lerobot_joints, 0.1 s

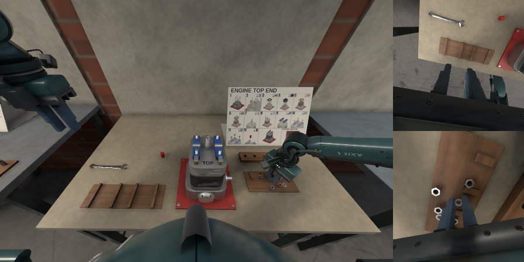R joints 96 63 -125 110 -99 62 109, 397 -314 18, 1 -1 -100, 87 50 0, 14. L joints 107 70 -80 111 106 -112 -135, 374 332 316, -1 0 -100, 0 -100 0, 29. Torso joints 352. Base. Head 0 41. Camera 113 0 528, 75 0 -66, 0 -100 0
{"right_j1.pos": 95.7, "right_j2.pos": 62.6, "right_j3.pos": -124.5, "right_j4.pos": 110.2, "right_j5.pos": -99.1, "right_j6.pos": 61.7, "right_j7.pos": 109.5, "right_grip.pos": 13, "left_j1.pos": 107.0, "left_j2.pos": 70.1, "left_j3.pos": -79.7, "left_j4.pos": 111.4, "left_j5.pos": 106.5, "left_j6.pos": -112.2, "left_j7.pos": -134.6, "left_grip.pos": 26, "t1.pos": 352.0, "forward.pos": 0.0, "left.pos": 0.0, "turn_left.pos": 0.0, "pan.pos": -0.1, "tilt.pos": 41.2}

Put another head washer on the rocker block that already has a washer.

{"right_j1.pos": 98.4, "right_j2.pos": 64.4, "right_j3.pos": -123.3, "right_j4.pos": 112.3, "right_j5.pos": -97.6, "right_j6.pos": 65.0, "right_j7.pos": 108.0, "right_grip.pos": 0, "left_j1.pos": 107.0, "left_j2.pos": 70.2, "left_j3.pos": -79.6, "left_j4.pos": 111.5, "left_j5.pos": 106.5, "left_j6.pos": -112.2, "left_j7.pos": -134.6, "left_grip.pos": 26, "t1.pos": 351.9, "forward.pos": 0.0, "left.pos": 0.0, "turn_left.pos": 0.0, "pan.pos": -0.1, "tilt.pos": 41.2}
